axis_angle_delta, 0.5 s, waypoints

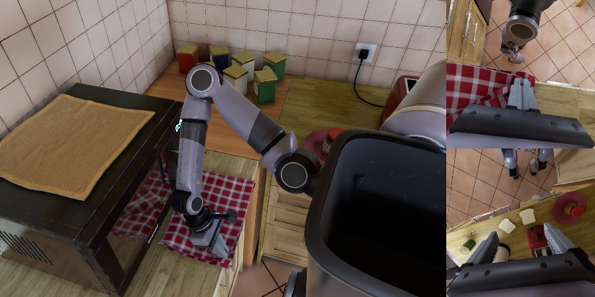R 374 -124 401, 0 0 -100, 0 100 0, 94. L -77 388 27, 5 -41 -91, -99 -12 0, 5. Camera -461 181 844, 64 33 -69, 44 -90 -2

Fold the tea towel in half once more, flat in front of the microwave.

right position: 0.0 0.0 0.0
left position: 0.0 0.0 0.0; rotation: -0.95 0.31 -0.03 0.2; gripper: 2.6
